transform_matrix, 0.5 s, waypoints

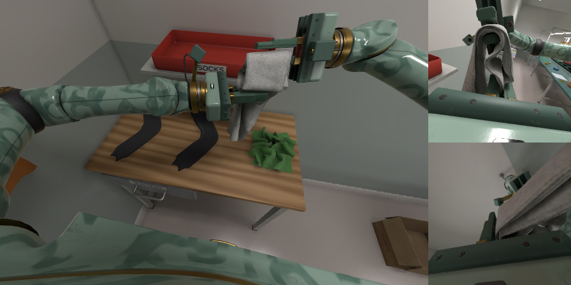R 452 -11 1277, -27 96 -2, -37 -12 -92, 14. L 425 -28 1205, 25 -97 1, -97 -25 1, 4. Base. Head 11 54. Camera 116 14 1433, 57 12 -81, 20 -98 0
right matrix: 0.887 -0.375 -0.270 0.452 0.240 -0.125 0.963 -0.011 -0.394 -0.919 -0.021 1.277; gripper: 0.014
left matrix: 0.007 -0.968 0.250 0.425 0.014 -0.250 -0.968 -0.028 1.000 0.010 0.011 1.205; gripper: 0.004
base: 0.000 0.000 0.000
head: 0.199 0.949

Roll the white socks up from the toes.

right matrix: 0.749 -0.607 -0.266 0.473 0.193 -0.184 0.964 -0.027 -0.634 -0.773 -0.020 1.250; gripper: 0.026
left gripper: 0.006
